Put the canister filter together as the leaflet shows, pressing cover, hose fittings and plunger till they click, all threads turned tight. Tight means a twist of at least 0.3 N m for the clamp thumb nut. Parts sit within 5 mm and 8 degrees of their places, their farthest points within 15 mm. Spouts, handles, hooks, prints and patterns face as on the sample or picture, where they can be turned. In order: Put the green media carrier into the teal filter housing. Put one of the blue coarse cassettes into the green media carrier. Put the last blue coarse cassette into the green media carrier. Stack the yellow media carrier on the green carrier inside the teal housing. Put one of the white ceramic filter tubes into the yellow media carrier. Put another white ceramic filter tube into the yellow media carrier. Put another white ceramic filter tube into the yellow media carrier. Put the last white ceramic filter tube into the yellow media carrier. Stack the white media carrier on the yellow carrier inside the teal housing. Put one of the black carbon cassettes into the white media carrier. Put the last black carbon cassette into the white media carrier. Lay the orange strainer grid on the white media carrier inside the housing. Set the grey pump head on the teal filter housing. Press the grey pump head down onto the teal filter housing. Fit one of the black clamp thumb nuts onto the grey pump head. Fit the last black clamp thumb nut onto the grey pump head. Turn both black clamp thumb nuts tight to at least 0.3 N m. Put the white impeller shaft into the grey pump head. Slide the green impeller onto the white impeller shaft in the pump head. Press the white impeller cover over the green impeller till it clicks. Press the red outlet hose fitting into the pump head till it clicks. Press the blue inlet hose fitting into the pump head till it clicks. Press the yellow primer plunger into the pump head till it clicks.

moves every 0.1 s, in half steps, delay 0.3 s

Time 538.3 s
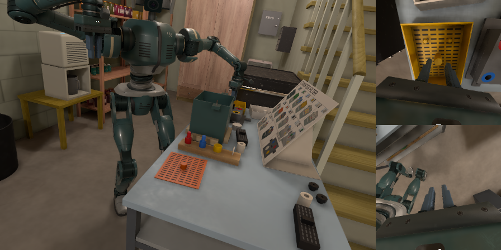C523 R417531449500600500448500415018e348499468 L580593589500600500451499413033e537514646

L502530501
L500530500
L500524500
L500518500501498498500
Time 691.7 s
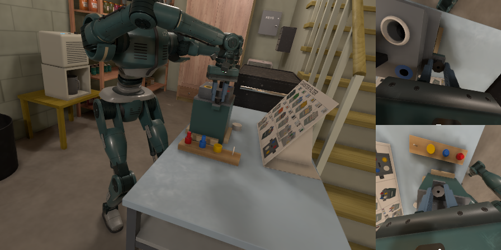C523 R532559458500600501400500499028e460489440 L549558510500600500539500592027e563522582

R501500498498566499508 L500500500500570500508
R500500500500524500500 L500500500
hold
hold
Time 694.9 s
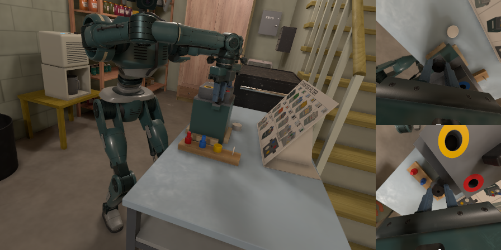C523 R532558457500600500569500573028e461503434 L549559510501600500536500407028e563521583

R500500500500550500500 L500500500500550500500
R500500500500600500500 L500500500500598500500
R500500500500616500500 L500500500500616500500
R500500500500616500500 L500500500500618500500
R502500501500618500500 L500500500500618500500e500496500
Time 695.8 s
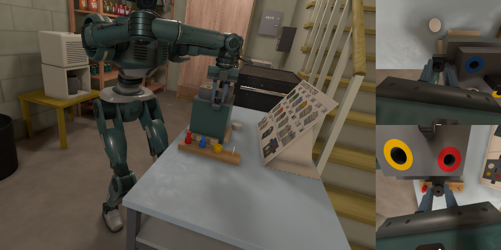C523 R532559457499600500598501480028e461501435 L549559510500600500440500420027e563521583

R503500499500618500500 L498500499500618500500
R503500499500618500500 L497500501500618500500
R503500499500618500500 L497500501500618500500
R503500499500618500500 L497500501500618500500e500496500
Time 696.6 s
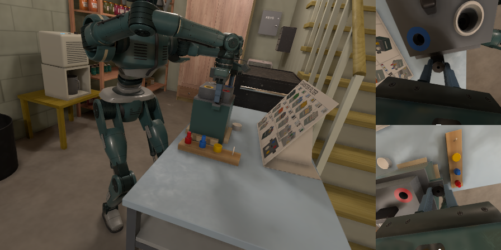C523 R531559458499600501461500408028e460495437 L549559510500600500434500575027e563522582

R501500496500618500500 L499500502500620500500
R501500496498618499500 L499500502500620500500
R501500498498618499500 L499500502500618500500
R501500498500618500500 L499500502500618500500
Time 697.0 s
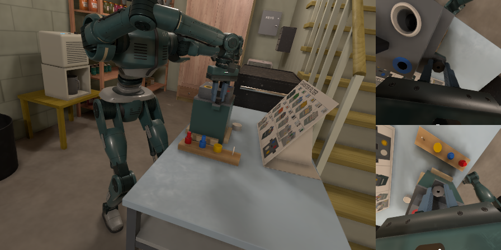C523 R532559458499600501408500462028e460491439 L549559510500600500505500600027e563522582

R499500497500610500510e501476522 L499500502500610500510
R499500497500570500508 L499500502500568500508e499496502
L499500502500524500500
hold
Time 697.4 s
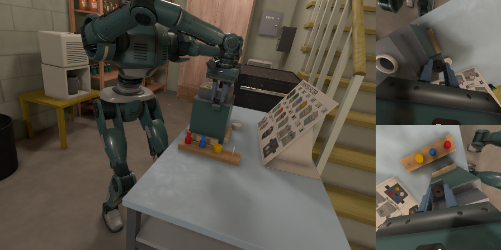C523 R532559458500600500412500548028e460487442 L549559510500600500581500559027e563523582

L500500500
hold
hold
R500500500500452500500 L501500498500458500500
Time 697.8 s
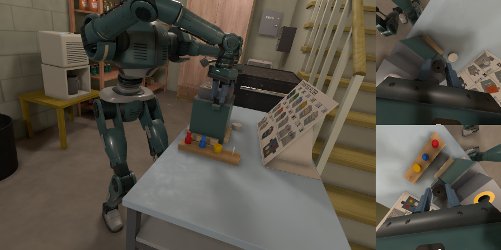C523 R532559457500600500439500580036e460484444 L549559511501600500598499520035e563523582

R502500501500406500500 L501500498500416500500
R502500501498388499500 L500500500500402500500
R500500500498386499500 L500500500500400500500
R500500500500386500500 L500500500498400499500
R500500500499388502500 L500500500498400499500
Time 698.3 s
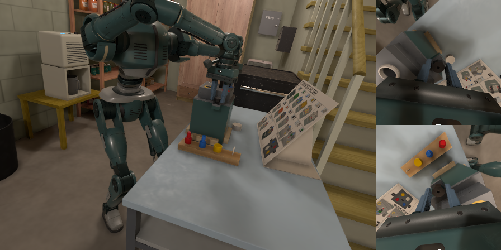C523 R532559458500600501416500554036e460486442 L549559510500600500587499549035e563523582

R500500500500388500500 L500500500500402500500e501490504
R500500500500386500500 L500500500500400500500
R498502499500386500500 L500500500500400500500
R500500500500386500500 L500500500499400502500
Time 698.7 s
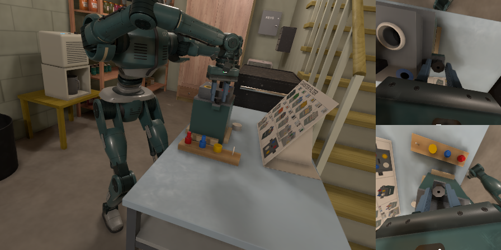C523 R532559458499600500404500472036e460491439 L549559510501600500530500596035e563523582

R500500500500386500500 L500500500500400500500
R500500500500386500500 L500500500500400500500
R500500500500386500500 L500500500498402499500
R500500500500386500500 L500500500498402499500
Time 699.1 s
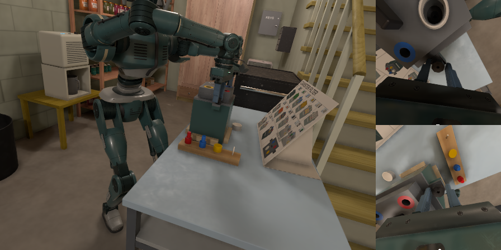C523 R532559458499600500459500409036e460495437 L549559510500600500456500590035e563522582

R500500500500386500500 L500500500500400500500
R500500500500388500500 L501500498500400500500
R500502500500388500500e501506498 L500500500500400500500e500492500
R500500500500386500500 L500500500500400500500
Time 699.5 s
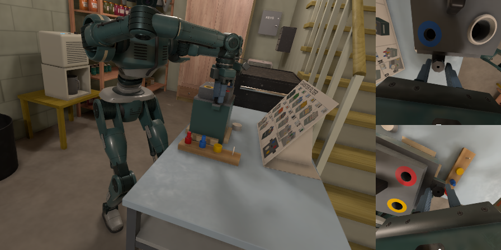C523 R532559458500600500533500405036e460499435 L549559511501600500411501545035e563522583

R500500500500386500500 L500500500500400500500
R500500500500386500500 L500500500500400500500
R500500500500386500500 L500500500500402500500
R500500500500386500500 L500500500500402500500
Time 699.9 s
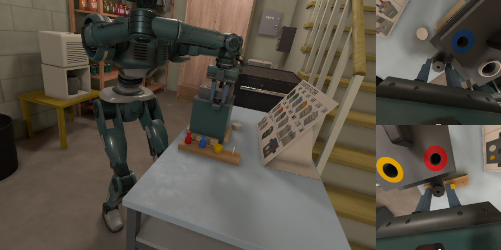C523 R532559458500600500596500473036e461501435 L549559510501600500407501462035e563521582

R500500500500386500500 L500500500500400500500
R500500500500386500500 L500500500500400500500
R500500500500386500500 L500500500500400500500e500492500
R500500500500394500483 L500500500500408500483
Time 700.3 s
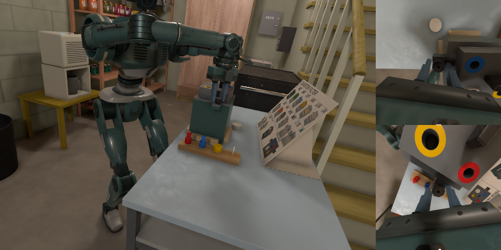C523 R532559458500600500589500546036e461503434 L549559510501600500450501414035e563522582

R500500500500434500500 L500500500500442500500
R500500500498478499500 L500500500500480500500
hold
hold
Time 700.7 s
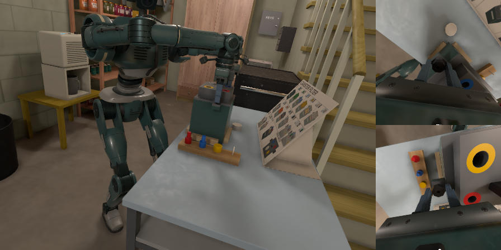C523 R532559458500600500515500599035e461506433 L549559510500600500530500405031e563521583

hold
R500500500500550500500 L500500500500546500500
R500502500500598500500 L500500500500590500500
R500502500500616500500e502486505 L500500500500606500500
R500502500500618500500 L500500500500608500500
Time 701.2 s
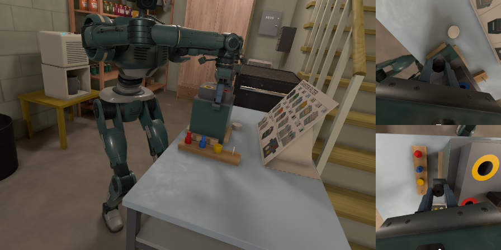C523 R532558458500600500505500600027e461506433 L549559510500600500538500408027e563521582

R500502500500618500500 L500500500500610500500
R500500500500618500500 L500500500500610500500
R502500501500618500500 L500500500500608500500e499496502
R502500501500620500500 L500500500500608500500
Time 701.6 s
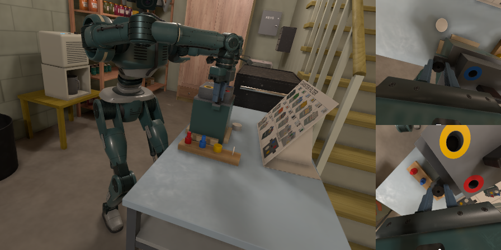C523 R532559458500600500568500574027e461503434 L549559510500600500476500403027e563522582

R502500501500620500500 L498500499500608500500
R502500501500618500500 L498500499500608500500
R502500501500618500500 L498500499500610500500
R502500501501618498500 L498500499500610500500
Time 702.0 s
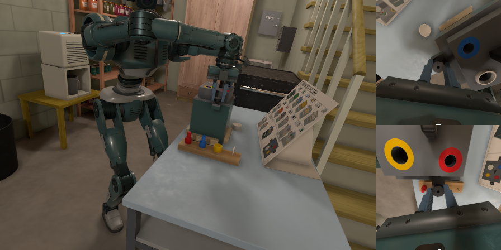C523 R532559458499600500598501482027e461501435 L549559510501600500408501461027e563522582

R502500501501618498500e498482506 L498500499500610500500
R503500499501618498500 L498500499500608500500e501498498
R503500499501620498500 L499500502500608500500
R503500499501620498500 L499500502500608500500
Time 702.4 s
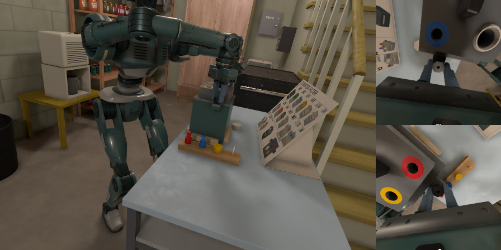C523 R532559458499600500548500412027e461499435 L549559510500600500409500541027e563522582

R503500499501618498500e501476509 L499500502500608500500
R501500498501618498500 L499500502500610500500
R501500498499618497500 L499500502500610500500
R501500498498620499500 L499500502500608500500
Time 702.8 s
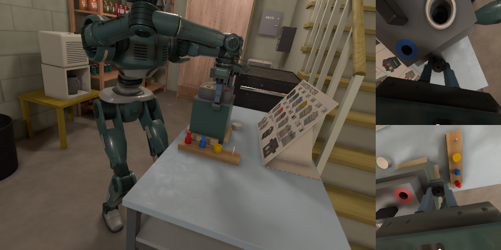C523 R532559458499600500462500408027e460496437 L549559510500600500467500594027e563523582

R501500498500618500500 L499500502500608500500
R501500498500618500500 L499500502500610500500
R501500498500618500500 L499500502500608500500e499494502
R500500500500612500510 L499500502500600500510
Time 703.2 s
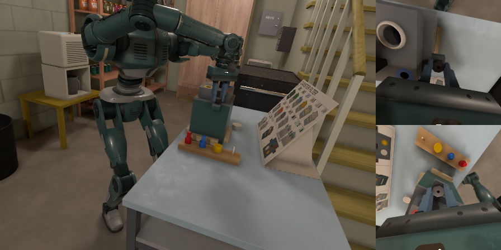C523 R532559458499600500404500472027e460491439 L549559510500600500546500589027e563523582

R500500500498570499508 L499500502500564500508
R500500500500524500500
hold
R500500500500500500500
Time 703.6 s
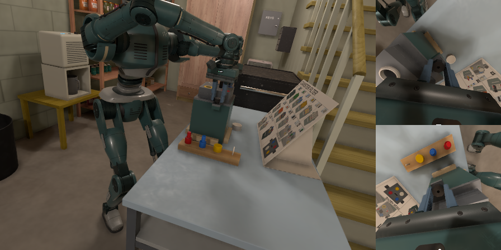C523 R532559458500600500417500555031e460487442 L549559510500600500596500529032e563523582

hold
hold
hold
R500500500500450500500 L500500500500452500500
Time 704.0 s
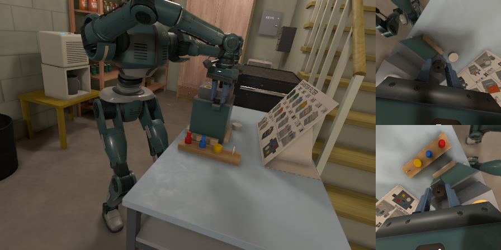C523 R532559458500600500423500564035e460486442 L549559511500600500598500519035e563523582

R500500500500400500500 L500500500500402500500
R501502498500384500500 L501500498500384500500
R500500500500384500500 L501500498500382500500
R500500500500382500500 L500500500500382500500
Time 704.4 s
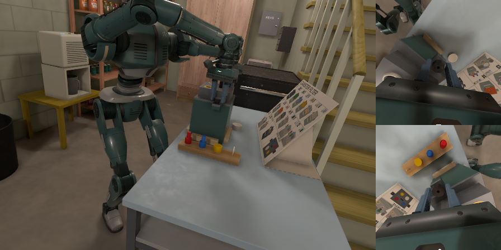C523 R532559458500600500415500552035e460487442 L549559511500600500594500533035e563523582

R500500500500382500500 L500500500500382500500
R500502500500382500500 L500500500500382500500e500492500
R500500500500382500500 L500500500500382500500
R500500500500382500500 L500500500500382500500
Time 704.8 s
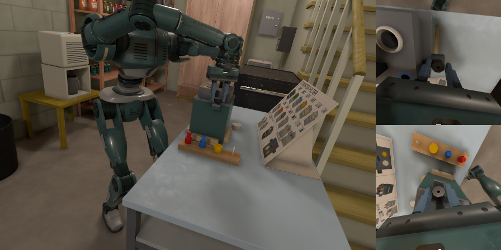C523 R532559458500600500406500467035e460492438 L549559510500600500535500594035e563523582

R500500500498382499500 L500500500500382500500
R500500500500382500500e501508498 L500500500500382500500
R500500500500382500500 L500500500498382499500
R500500500500382500500 L500500500498382499500
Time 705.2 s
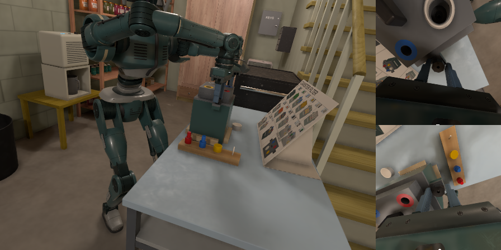C523 R532559458500600501466500406035e460496436 L549559510500600500449500586035e563522582

R500500500500382500500 L500500500500382500500e500492500
R500500500500382500500 L500500500500382500500
R500500500500382500500 L500500500500382500500
R499500502500382500500 L500500500500382500500
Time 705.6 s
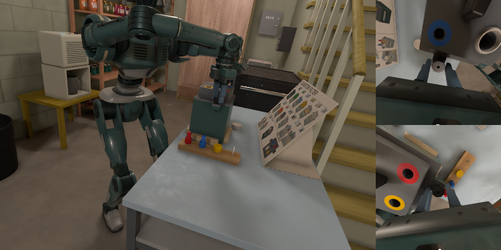C523 R532559458499600500552500415035e460499436 L549559510501600499401501514035e563523583

R500500500500382500500 L500500500500382500500
R500502500500382500500 L500500500500382500500
R500502500500384500500 L500500500500382500500
R500500500500384500500 L500500500500382500500e501492504
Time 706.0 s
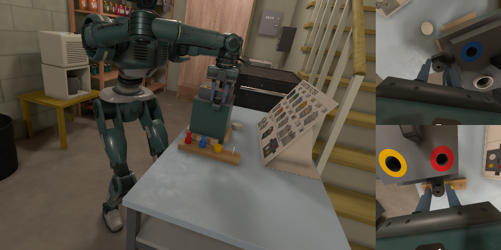C523 R532559458500600500597500476035e461502434 L549559510501600500420501441035e563522583

R500500500500390500483 L500500500500390500483
R500500500500430500500 L500498500500432500500
R500500500 L500500500500476500500
hold
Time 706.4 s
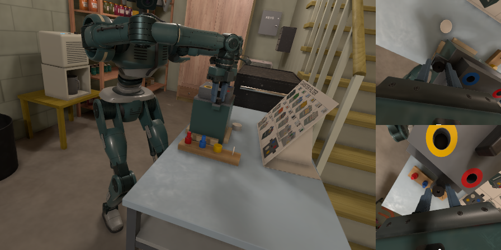C523 R532559458500600500573500568035e461504434 L549559510501600500507500400035e563521583

hold
hold
R500500500498550499500 L500500500500550500500
R500500500500598500500 L500500500500600500500
R502500501500616500500e502482507 L500500500500616500500
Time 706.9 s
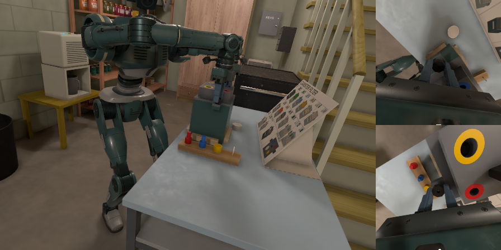C523 R532559458500600500549500587028e461505434 L549559510501600500537500407027e563521583

R502500501500618500500 L500500500500616500500
R502500501500618500500 L500500500500618500500
R502500501500618500500 L500500500500618500500e499496502
R503500499500620500500 L498500499500618500500
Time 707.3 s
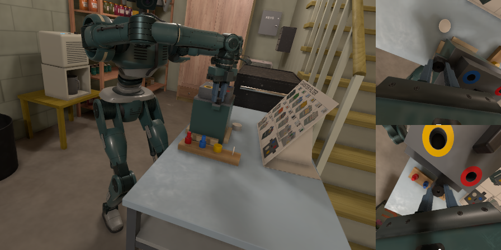C523 R532559458500600500589500546027e461503434 L549559510501600500479500402027e563522582

R503500499500620500500 L498500499500618500500
R503500499500618500500 L498500499500618500500
R503500499500618500500 L498500499500618500500
R503500499500618500500 L498500499500618500500
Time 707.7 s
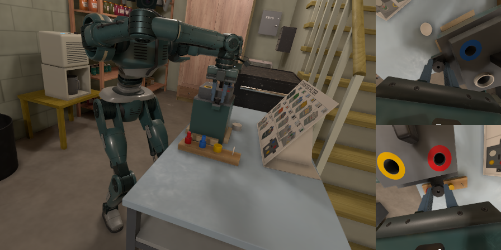C523 R532559458500600500591500459027e461500435 L549559510501600500411500454027e563522583

R503500499500618500500 L498500499500618500500
R503500499500620500500 L498500499500620500500e501498498
R501500498500620500500 L498500499500620500500
R501500498500620500500e500478511 L497500501500618500500
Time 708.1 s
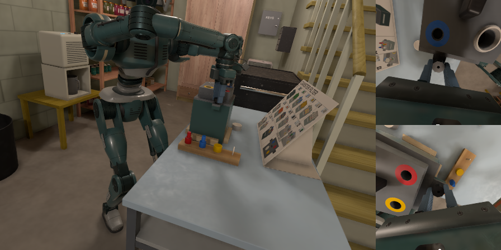C523 R532559458499600500526500403027e460498436 L549559510500600500408500540027e563523582

R501500498500618500500 L497500501500618500500
R501500498500618500500 L497500501500618500500
R501500498500618500500 L497500501500618500500
R501500498498618499500 L497500501500618500500
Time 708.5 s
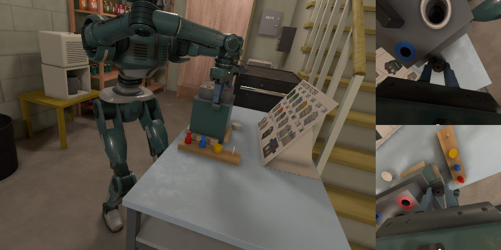C523 R532559458499600500440500420027e460494437 L549559510500600500474500596027e563523582

R501500498498620499500 L499500502500618500500
R501500498500620500500 L499500502500618500500e500496506
R501500498498610499510 L499500502500610500510
R500500500498568499508 L499500502500568500508
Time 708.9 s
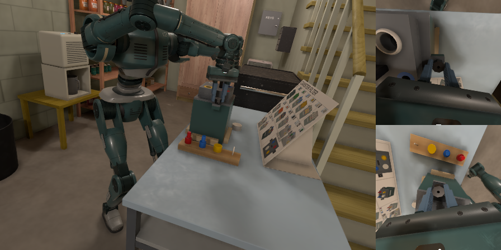C523 R532559458499600500400499495027e460491439 L549559510500600500558500581027e563523582

R499500502500524500500 L499500502500524500500
R500500500 L500500500500504500500
hold
hold
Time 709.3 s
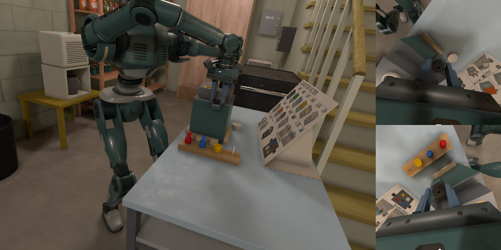C523 R532559458500600500423500564035e460487442 L549559510500600500598500521035e563523582

hold
R500500500500450500500 L500500500500450500500
R500500500500402500500 L500500500500400500500
R500500500500384500500 L500500500498384499500
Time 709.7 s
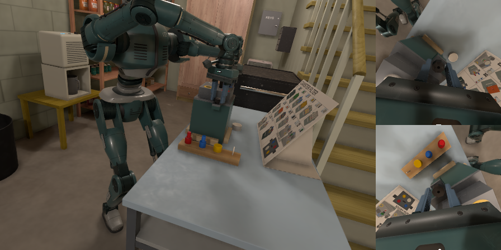C523 R532559458500600500424500565035e460487442 L549559510500600500598500519035e563523582

R500500500500382500500 L500500500498384499500
R500500500500382500500 L500500500500382500500
R500500500500384500500 L501500498500382500500e501490498
R500500500500382500500 L501500498500382500500
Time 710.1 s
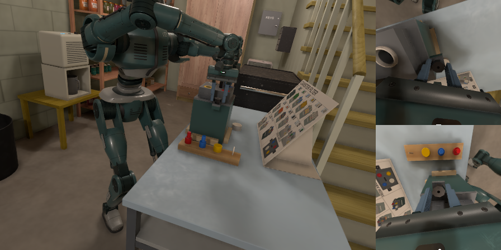C523 R532559458500600500400500502035e460490440 L549559510501600500563500578035e563523582

R500500500500382500500 L500500500500382500500
R500500500500382500500 L500500500499382502500
R500502500500382500500e501510496 L500500500498382499500
R500500500500382500500 L500500500498382499500
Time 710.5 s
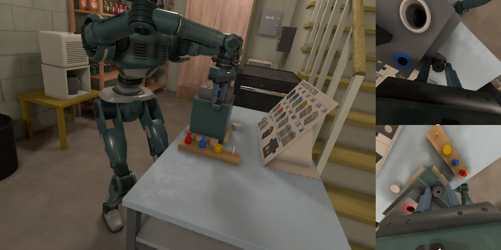C523 R532559458500600500436500423035e460494437 L549559510501600500479500598035e563522582

R500500500500382500500 L500500500500382500500
R500500500500382500500 L500500500500382500500
R500500500500382500500 L500500500500382500500
R500500500500382500500 L500500500500382500500
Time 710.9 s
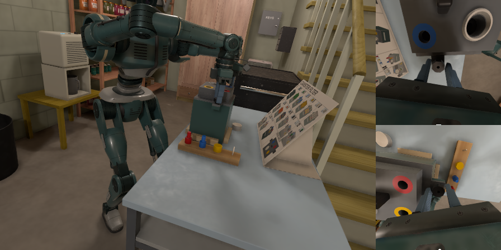C523 R532559458499600500519501402035e460497436 L549559510501600500411501545035e563522583

R500500500500382500500 L500500500500382500500e501492504
R500500500500382500500 L500500500500382500500
R499500502500382500500 L500500500500382500500
R500502500500382500500 L500500500500382500500
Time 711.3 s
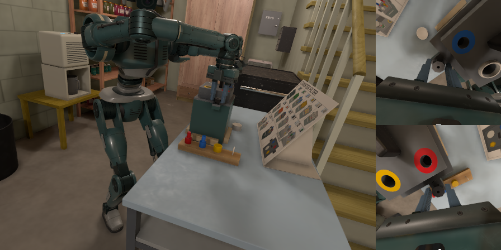C523 R532559458499600500588501453035e461501435 L549559510501600500409501459035e563523582

R500500500500384500500 L500500500500382500500
R500500500500384500500 L500500500500382500500
R500500500500390500483 L500500500500390500483
R500500500500430500500 L500500500500432500500
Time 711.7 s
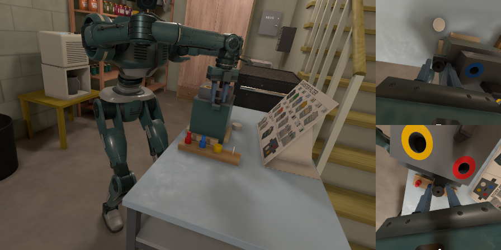C523 R532559457500600500592500539035e461503434 L549559510500600500474500403035e563522582

L500500500500476500500
R500500500500496500500
hold
hold
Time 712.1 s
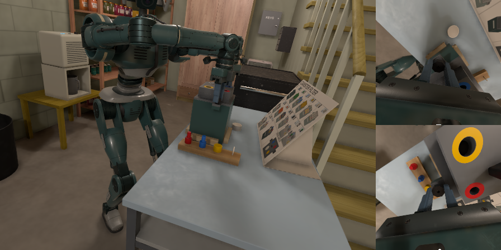C523 R532559458500600500551500586028e461505434 L549559510500600500537500407028e563522582

R500500500500550500500 L500500500500550500500
R500500500500600500500 L500500500500600500500e501494504
R500500500500618500500e501486504 L500500500500616500500
R500500500500618500500 L500500500500616500500
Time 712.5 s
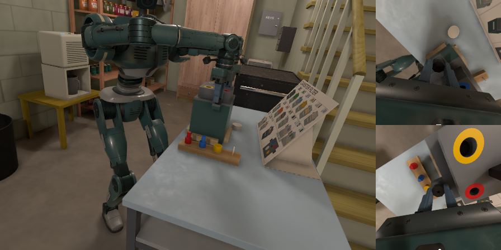C523 R532559458500600500554500584027e461505434 L549559510500600500533500406027e563522582

R502500501500618500500 L500500500500618500500
R502500501500618500500 L500500500500618500500
R502500501500618500500 L500500500500618500500
R502500501500618500500 L498500499500618500500
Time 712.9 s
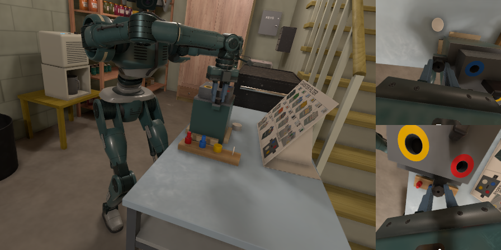C523 R532559458500600500597500523027e461503434 L549559510500600500459500409027e563521583

R502500501500620500500e500482506 L498500499500618500500
R503500499500618500500 L498500499500618500500
R503500499500618500500 L498500499500618500500
R503500499500618500500 L498500499500618500500
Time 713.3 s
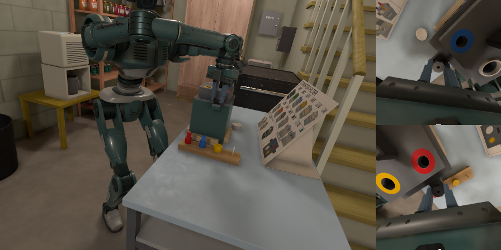C523 R532559458499600500579500439027e461501435 L549559510500600500403500474027e563522582

R503500499500618500500 L498500499500618500500e501496504
R503500499500620500500 L497500501500618500500
R503500499500620500500 L497500501500618500500
R503500499500618500500e499478510 L499500502500618500500
